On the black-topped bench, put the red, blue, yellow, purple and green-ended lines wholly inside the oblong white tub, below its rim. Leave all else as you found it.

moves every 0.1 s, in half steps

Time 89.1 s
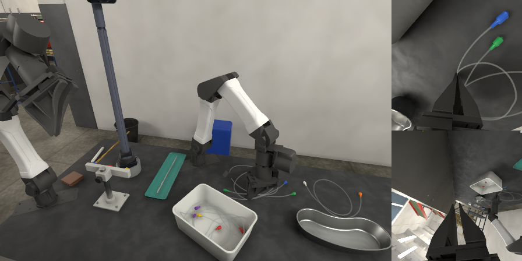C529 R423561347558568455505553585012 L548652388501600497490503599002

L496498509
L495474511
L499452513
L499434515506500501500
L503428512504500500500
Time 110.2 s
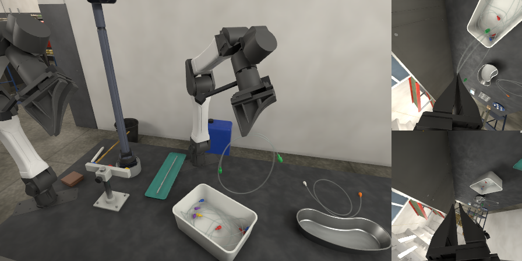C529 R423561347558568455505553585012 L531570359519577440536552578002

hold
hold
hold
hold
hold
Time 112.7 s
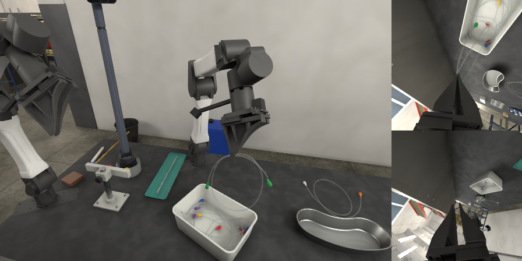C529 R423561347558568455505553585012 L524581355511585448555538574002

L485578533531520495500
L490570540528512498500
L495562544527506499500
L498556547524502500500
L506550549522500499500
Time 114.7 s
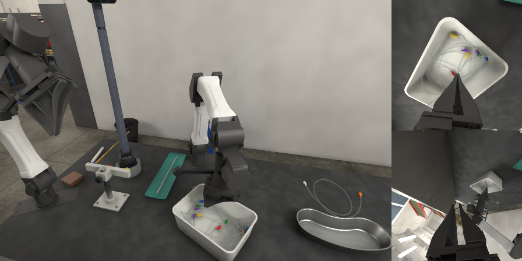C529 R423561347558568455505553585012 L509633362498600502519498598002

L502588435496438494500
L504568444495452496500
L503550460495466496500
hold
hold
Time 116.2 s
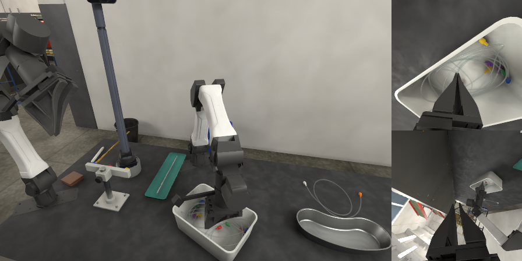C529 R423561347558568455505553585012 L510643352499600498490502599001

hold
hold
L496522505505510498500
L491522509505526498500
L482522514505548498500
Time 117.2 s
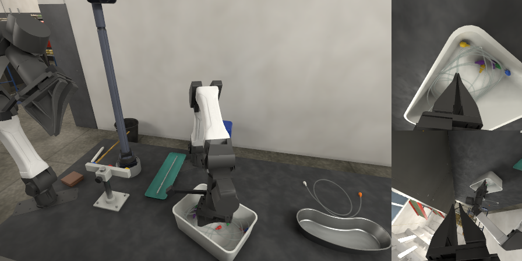C529 R423561347558567455505553585012 L505644356499600499526501597002

L493512506502550496500
hold
hold
hold
L503508495501510498500
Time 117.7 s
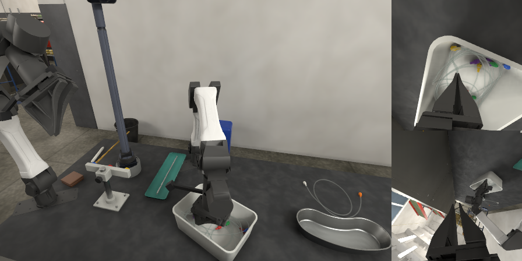C529 R423561347558567455505553585012 L503645358499600500548501588002

hold
hold
hold
hold
hold
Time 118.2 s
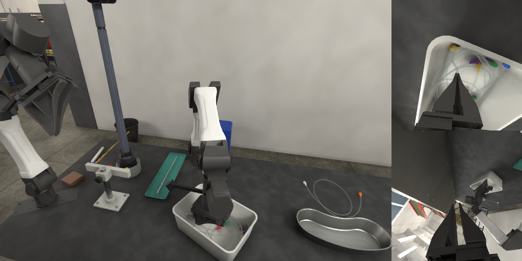C529 R423561347558567455505553585012 L503645358499600500549501587002

hold
hold
L502508492501504498518
hold
hold
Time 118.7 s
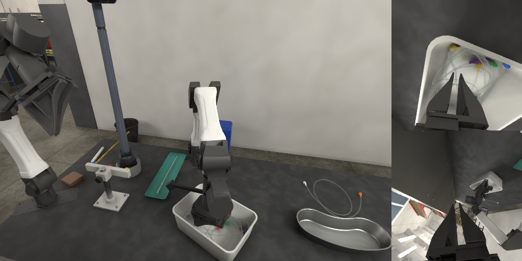C529 R423561347558567455505553585012 L503645358499600500549501587020

hold
hold
hold
L503486495
L504462495
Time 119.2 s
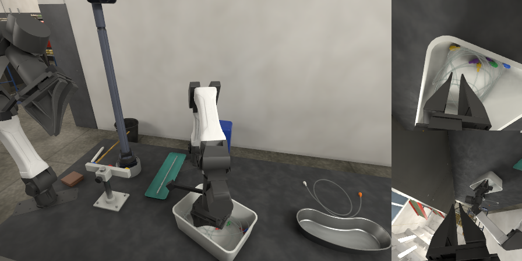C529 R423561347558567455505553585012 L503645358499600500549501587020

L502436496501496498500
L496414500501484498487
L481408509504460497500
L466404515504436497500
L449408518504418497497
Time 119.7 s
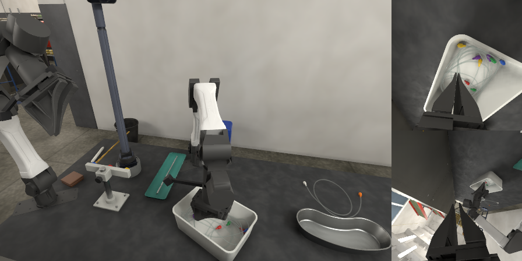C529 R423561347558567455505553585012 L502636356499600499543501590003

L441418519501406498500
L446446512501408498506
L458480509501414498500
L472514507501430498500
L483538512503446499497
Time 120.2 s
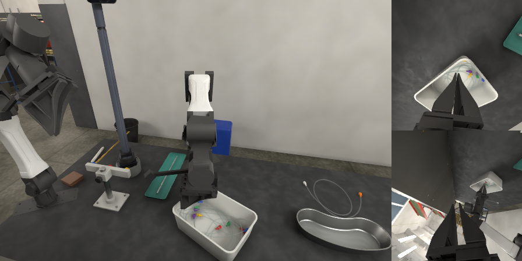C529 R423561347558567455505553585012 L493627357499600499500501600003

L490536502499464497500
hold
L498498481488486497506
hold
hold
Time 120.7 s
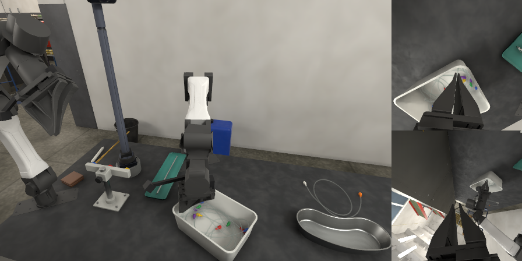C529 R423561347558567455505553585012 L491633359499600504482496598003

L499490493492496498497
hold
L500490496492498498505
hold
hold
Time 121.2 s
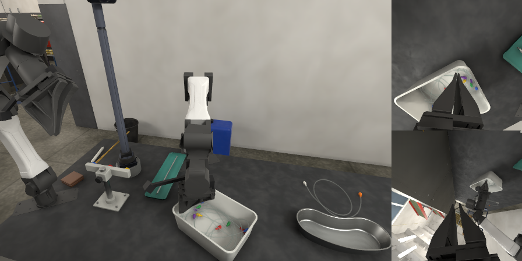C529 R423561347558567455505553585012 L491633359499600503481497598003

L500490496492498498497
hold
L500490496493498497505
hold
hold
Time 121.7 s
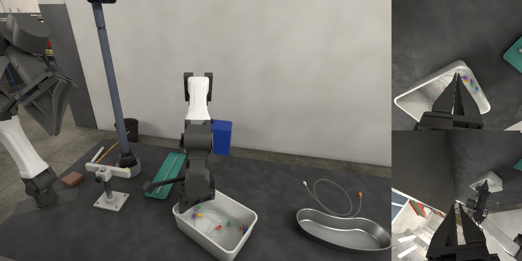C529 R423561347558567455505553585012 L491633359499600503481497598003

L500490496494498499497
hold
L500490496494498499505
hold
hold
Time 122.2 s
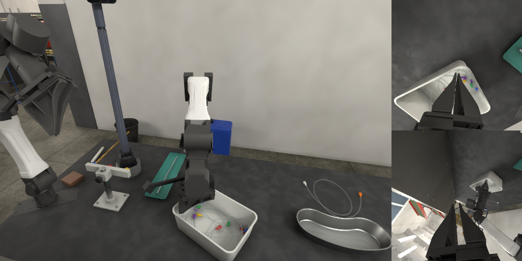C529 R423561347558567455505553585012 L491633359499600503481497598003

L500490496493498497497
hold
L503488495492504498505
L508480493494524499500
L518470491494550499500
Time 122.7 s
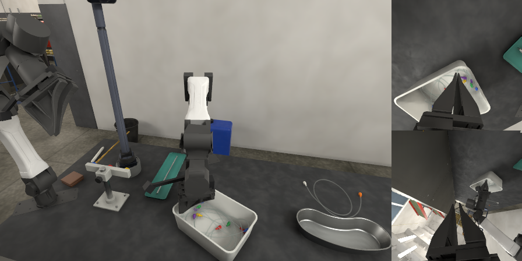C529 R423561347558567455505553585012 L491633359499600503482497598003

L530458488494584499500
L544448485494610499500
L560452490499630497500
L573460503503642495500
L595460509499648488500
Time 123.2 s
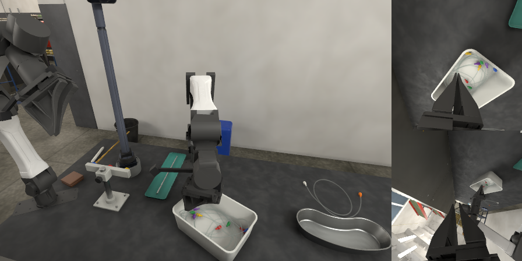C529 R423561347558567455505553585012 L497624353500600495533505594003

L618458511492650485500
L637454509488650479500
L646456504488648474500
L640464499491648472500
L626480495498646471500
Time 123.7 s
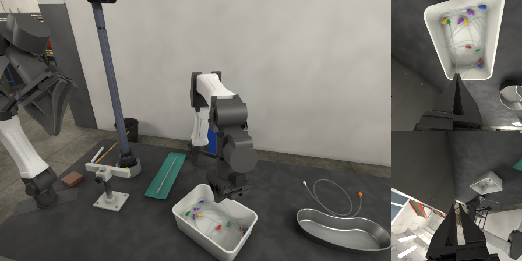C529 R423561347558567455505553585012 L519614352503598483590505544003

L597510495510642474500
L566538496522638477500
L535562501530634483500
L512572503532628488500
L492576507534624494500
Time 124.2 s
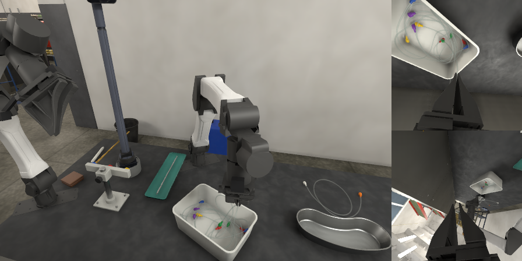C529 R423561347558567455505553585012 L530617351503599485596493473003

L475580515534620498500
L464580521528614498500
L457576526521608499500
L451566525510602498500
L450544521498594499500
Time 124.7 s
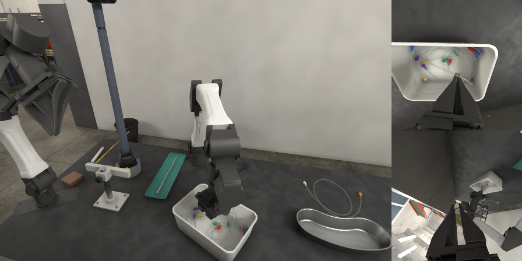C529 R423561347558567455505553585012 L523633358499600506562505422003

L459520512487584500500
L470510503480576500500
L481512498482566500500
L488520497485560499500
L493522497487552500500
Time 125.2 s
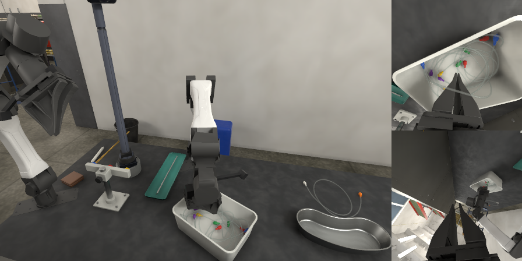C529 R423561347558567455505553585012 L517638364499600506525506403003

L495518496487544500500
L499508493487534500500
L499500488487526499500
L499494484487520499500
L498492486
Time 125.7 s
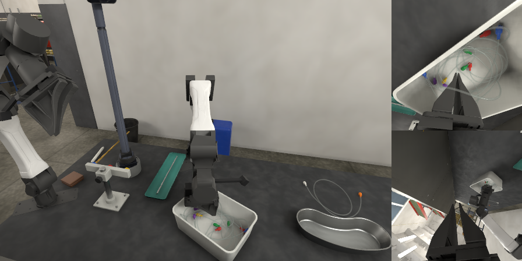C529 R423561347558567455505553585012 L517642365499600505508505400003

hold
hold
hold
hold
hold
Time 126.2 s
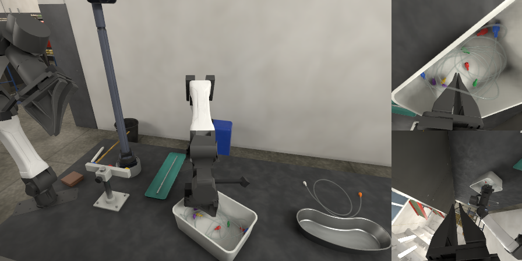C529 R423561347558567455505553585012 L516643364499600504505504400003

hold
hold
hold
hold
hold
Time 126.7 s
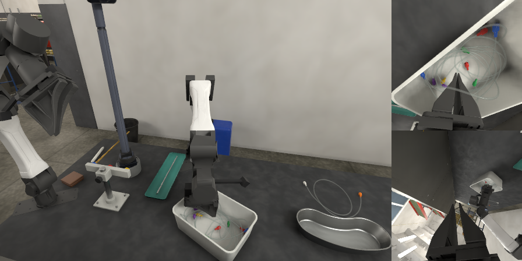C529 R422561347558567455505553585012 L516643364499600504505504400003

hold
hold
L498490495492504498524
hold
hold
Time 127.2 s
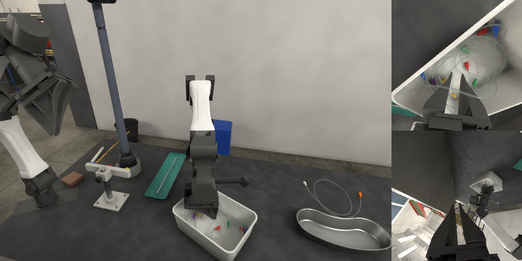C529 R422561347558567455505553585012 L516643364499600503505503400027

hold
hold
hold
hold
hold
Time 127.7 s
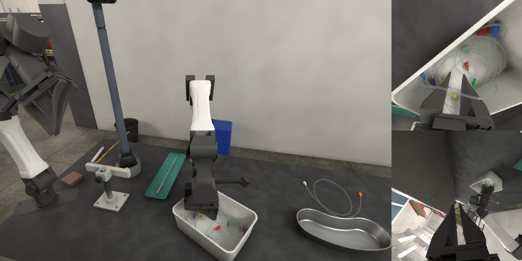C529 R422561347558567455505553585012 L516643364499600503505503400027

hold
L487476494
L477462493
L467448495
L462432496
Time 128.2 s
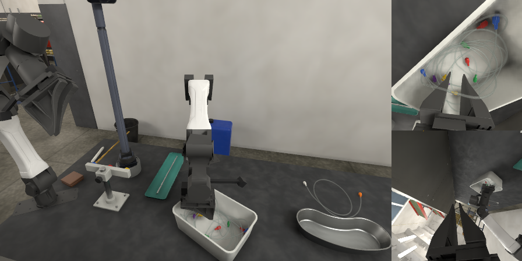C529 R422561347558567455505553585012 L513641364499600503502503400027

L464418496
L467408500
L473398505
L481388509496496498500
L486382511492496498500
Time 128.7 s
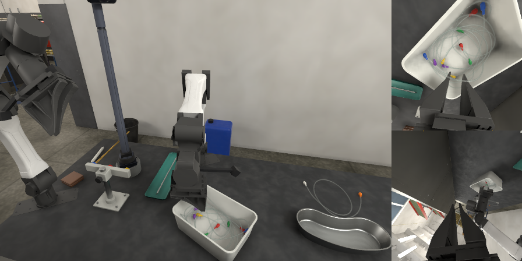C529 R422561347558567455505553585012 L508628361499600499502499400027

L490382513486496498500
L492390516481496498500
L496402518479496497500
L499426515484496497500
hold
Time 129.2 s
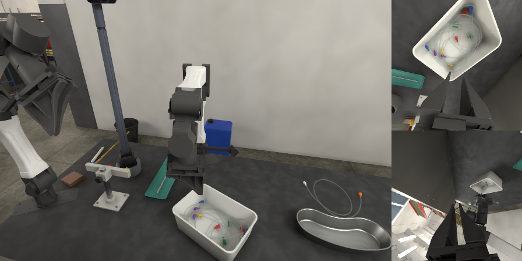C529 R422561347558567455505553585012 L506613362499599489502489401027

hold
hold
hold
hold
hold
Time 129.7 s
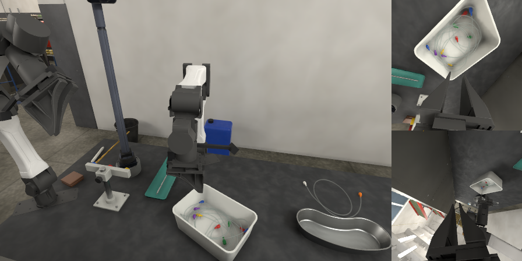C529 R422561347558567455505553585012 L506613362499599489503489401027

hold
hold
hold
hold
hold
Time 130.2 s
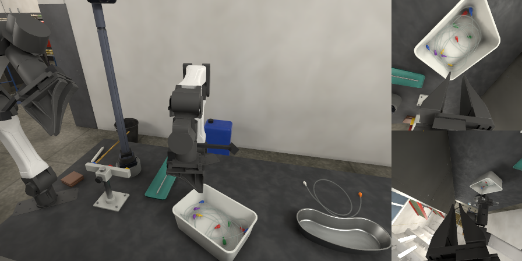C529 R422561347558567455505553585012 L506613362499599489503489401027

hold
R494498499497500501540 L511472519492486498540
R494498499497500501540 L523464535489470499540
R494498499497500501540 L544448562483444503540
R494498499497500501535 L562438589478420505500
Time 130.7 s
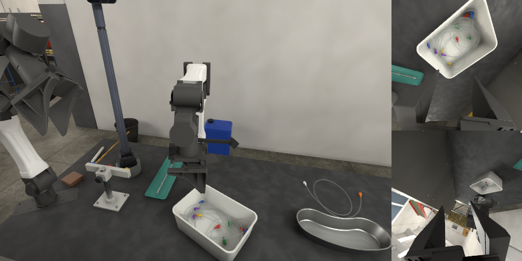C529 R423561347558567455505553585069 L508609365499599484514484402075

L582436613474400508500
L589438626473388510500
L585442626473388510500
L576450620476394509500
L557464600482414505500
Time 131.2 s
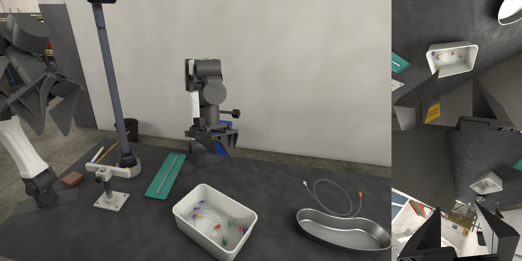C529 R422561347558567455505553585075 L524597383509594466567469433075

L540478576488434503500
L520494551
hold
L506506525
hold
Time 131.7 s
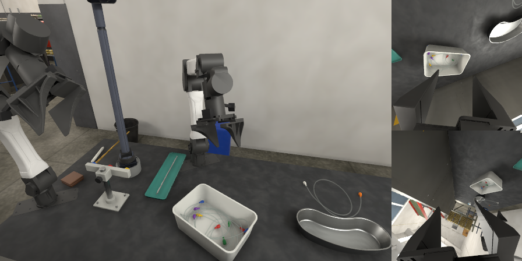C529 R423561347558567455505553585075 L527595389515592463579467449075

hold
hold
hold
hold
hold
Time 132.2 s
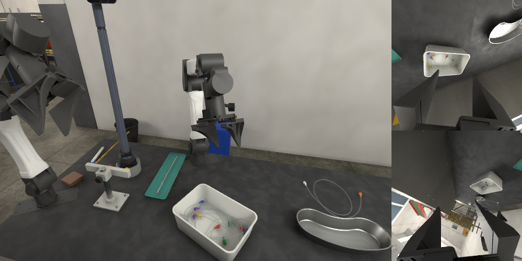C529 R422561347558567455505553585075 L528595389515592463580467450075

hold
hold
hold
hold
hold
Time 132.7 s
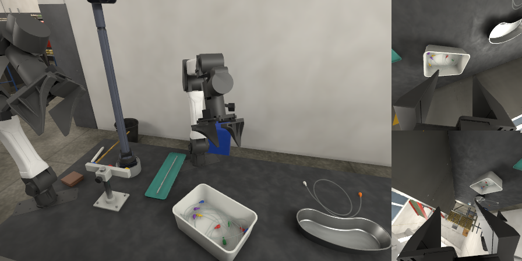C529 R422561347558567455505553585075 L528595389515592463580467450075

done
